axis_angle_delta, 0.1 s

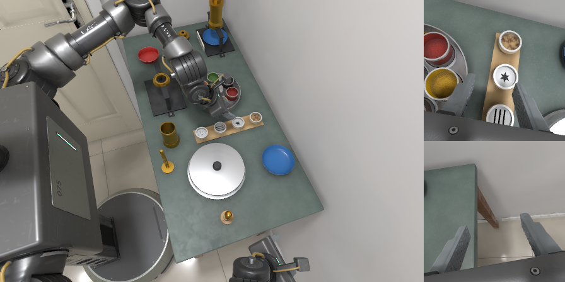R 571 -339 997, 64 7 -77, 10 -99 0, 70. L 617 158 949, 60 -4 -80, -5 -100 2, 52. Base. Camera 368 -295 1697, 17 42 -89, 94 -34 2

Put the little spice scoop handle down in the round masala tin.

right position: 0.0 0.0 0.0
left position: -2.3 -6.0 0.1; rotation: 0.00 -0.05 -1.00 9.6
base: 0.0 0.0 0.0
